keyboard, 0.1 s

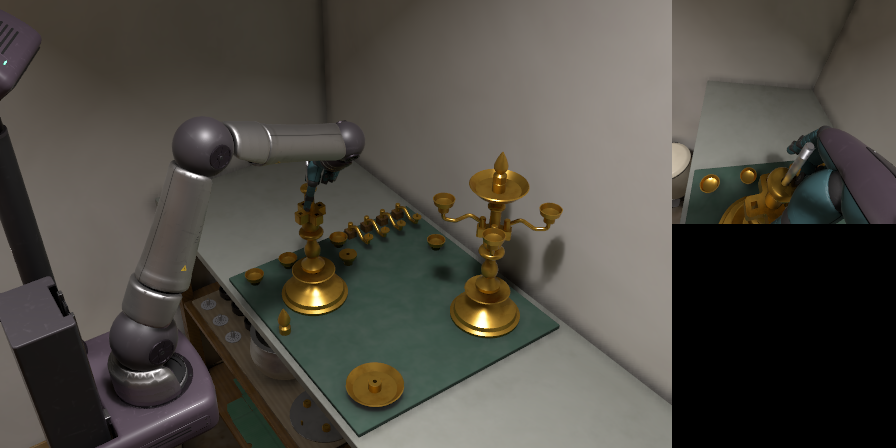R -89 944 1424, -34 94 -1, -2 0 100, 69, tips 16 -10 124, 15 104 124, 6 44 74, -10 41 63, -22 39 56. Base. Camera 1258, -2 59 81, 100 3 0

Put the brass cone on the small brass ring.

> d4 r3 x10 thumb 0 13 1 index 0 -13 1 ring 0 -1 2 little 1 0 2
